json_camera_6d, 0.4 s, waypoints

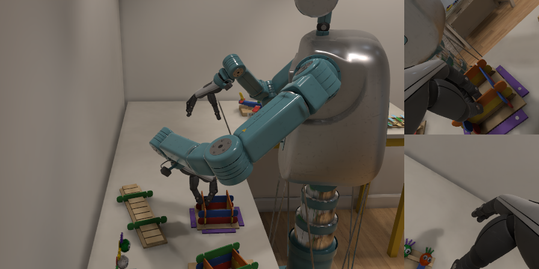R 6 -74 1565, -2 92 40, -96 -13 25, 96, tips 15 -12 123, 21 106 124, 4 106 125. L 5 200 1253, 4 92 40, -100 7 -6, 1, tips 15 -38 124, 24 -54 125, 6 -54 125. Base. Camera 1508, 2 -92 -40
{"right": {"position": [0.006, -0.074, 1.565], "rotation": [-0.285, 0.377, -0.881, -0.958, -0.131, 0.254], "gripper": 0.096, "thumb": [0.015, -0.012, 0.123], "index": [0.021, 0.106, 0.124], "middle": [0.004, 0.106, 0.125]}, "left": {"position": [0.005, 0.200, 1.253], "rotation": [0.084, 0.393, -0.916, -0.996, 0.066, -0.063], "gripper": 0.001, "thumb": [0.015, -0.038, 0.124], "index": [0.024, -0.054, 0.125], "middle": [0.006, -0.054, 0.125]}, "base": [0.000, 0.000, 0.000]}

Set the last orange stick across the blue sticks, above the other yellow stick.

{"right": {"position": [0.006, -0.074, 1.565], "rotation": [-0.285, 0.377, -0.881, -0.958, -0.131, 0.254], "gripper": 0.096, "thumb": [0.015, -0.012, 0.123], "index": [0.021, 0.106, 0.124], "middle": [0.004, 0.106, 0.125]}, "left": {"position": [0.005, 0.200, 1.253], "rotation": [0.084, 0.393, -0.916, -0.996, 0.066, -0.063], "gripper": 0.008, "thumb": [0.015, -0.035, 0.124], "index": [0.024, -0.058, 0.125], "middle": [0.006, -0.058, 0.125]}, "base": [0.000, 0.000, 0.000]}
